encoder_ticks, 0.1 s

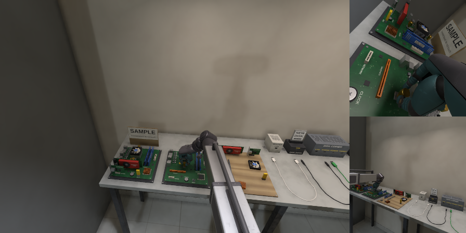R joints -1 87 185 36 -74 -72, 739 127 47, -1 2 -100, 38 93 1, 0, tips 17 34 123, 17 60 122, 6 34 81, -8 31 74, -18 32 65. Torso joints 635. Base. Camera 44 173 782, 85 1 -52, 2 -100 0
2035,3039,185,2459,1200,1227,0,17,34,123,17,60,122,6,34,81,-8,31,74,-18,32,65,635,0,0,2048

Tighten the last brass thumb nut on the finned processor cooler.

2034,3039,185,2460,1201,1228,0,18,33,122,15,62,122,7,34,80,-8,31,74,-18,32,66,635,0,0,2048
